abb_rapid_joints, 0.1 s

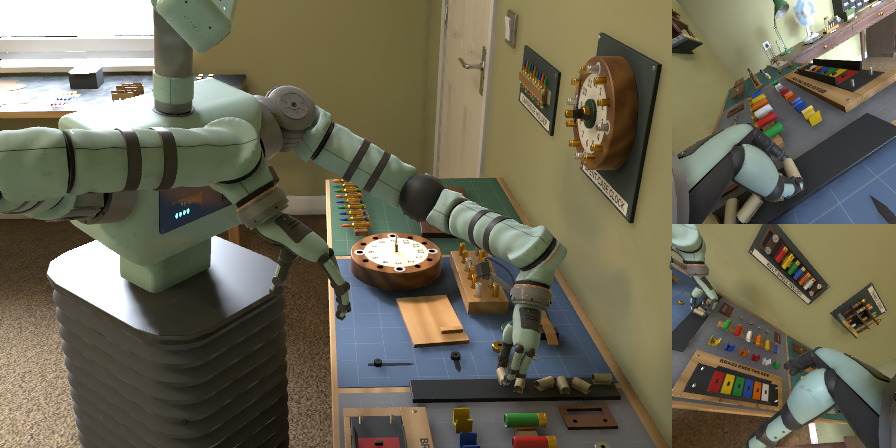R joints 118 76 -90 127 -125 78 -129, 468 -149 275, 1 0 -100, 99 17 1, 81, tips 13 -10 103, 18 89 104, 3 90 105. L joints 56 38 -32 64 107 -80 -2, 598 169 34, -23 -20 -95, -67 74 0, 10, tips 13 -22 105, 13 -54 106, 6 -36 62. Torso joints 223. Base. Camera 1002 -752 753, -57 70 -42, 78 63 -1
T_ROB_R: MoveAbsJ [117.8,76.3,-90.2,127.4,-124.7,77.8,-129.3], vmax, fine, tool0;
T_ROB_R: g_MoveTo 80.6;
T_ROB_R: Set_thumb [12.6,-10.3,103.3];
T_ROB_R: Set_index [17.8,89.0,104.3];
T_ROB_R: Set_middle [3.4,89.6,105.3];
T_ROB_L: MoveAbsJ [55.6,38.0,-31.7,64.5,107.0,-80.3,-2.3], vmax, fine, tool0;
T_ROB_L: g_MoveTo 10.4;
T_ROB_L: Set_thumb [12.5,-22.3,105.0];
T_ROB_L: Set_index [12.5,-54.2,105.9];
T_ROB_L: Set_middle [5.6,-36.3,61.9];
Set_torso [223.0];
Set_base [0.0,0.0,0.0];

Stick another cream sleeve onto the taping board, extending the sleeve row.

T_ROB_R: MoveAbsJ [117.9,76.3,-90.2,127.5,-124.7,77.9,-129.2], vmax, fine, tool0;
T_ROB_L: MoveAbsJ [54.5,44.3,-31.2,75.0,107.1,-80.6,8.7], vmax, fine, tool0;
T_ROB_L: g_MoveTo 0.0;
T_ROB_L: Set_thumb [13.5,-27.3,102.9];
T_ROB_L: Set_index [13.5,-48.2,103.9];
T_ROB_L: Set_middle [5.7,-36.3,59.8];
Set_base [-0.1,0.1,0.0];
